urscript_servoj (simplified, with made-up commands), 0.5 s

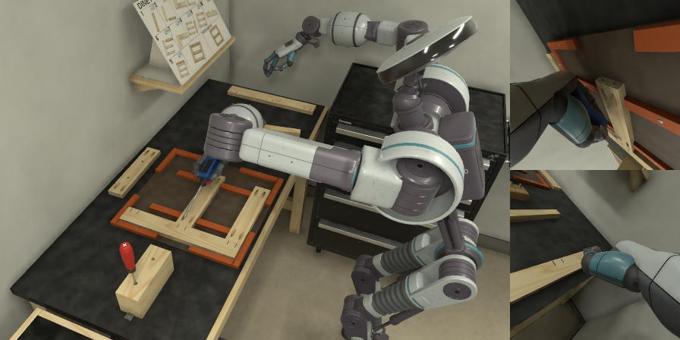R joints 109 82 -92 73 124 -50 -53, 700 -707 98, 7 3 -100, 87 49 7, 4, tips 65 104 98, 29 126 155, 6 131 155. L joints 121 7 -120 92 55 -106 37, 720 48 70, 1 96 -28, -87 14 47, 34, tips 28 -31 153, 28 -88 155, 6 -84 153. Torso joints 444. Base. Camera 150 1097 1154, 26 -70 -66, -93 -37 3
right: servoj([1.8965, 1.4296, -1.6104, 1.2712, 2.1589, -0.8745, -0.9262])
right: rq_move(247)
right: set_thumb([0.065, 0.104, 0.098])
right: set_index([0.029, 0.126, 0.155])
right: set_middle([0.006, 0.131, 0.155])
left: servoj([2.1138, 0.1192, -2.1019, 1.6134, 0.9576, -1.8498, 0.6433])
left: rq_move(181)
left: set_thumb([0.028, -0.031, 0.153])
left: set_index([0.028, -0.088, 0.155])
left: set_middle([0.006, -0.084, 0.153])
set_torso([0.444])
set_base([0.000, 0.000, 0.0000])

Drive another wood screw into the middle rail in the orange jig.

right: servoj([1.9014, 1.4311, -1.6102, 1.2813, 2.1460, -0.8735, -0.9127])
right: rq_move(246)
right: set_thumb([0.064, 0.104, 0.098])
right: set_index([0.030, 0.130, 0.153])
right: set_middle([0.006, 0.131, 0.154])
left: servoj([2.1174, 0.1522, -2.1125, 1.6332, 0.9488, -1.8348, 0.6363])
left: rq_move(213)
left: set_thumb([0.025, -0.066, 0.142])
left: set_index([0.029, -0.063, 0.148])
left: set_middle([0.006, -0.073, 0.150])
